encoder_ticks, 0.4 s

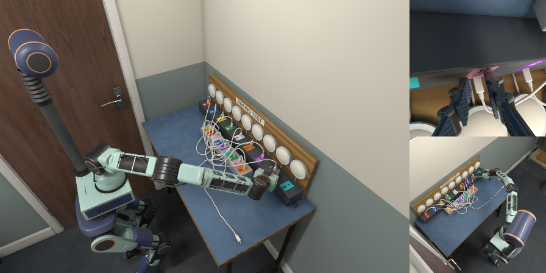R joints 56 71 37 55 34 46 -99, 745 -306 96, 75 43 -50, -49 87 0, 24. Torso joints 302. Base. Camera 117 -855 1024, 32 67 -66, 89 -46 -4
2685,2861,2465,2674,2431,2574,926,24,302,0,0,2048

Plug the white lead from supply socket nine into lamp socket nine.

2715,2806,2458,2731,2415,2569,908,24,303,0,0,2048
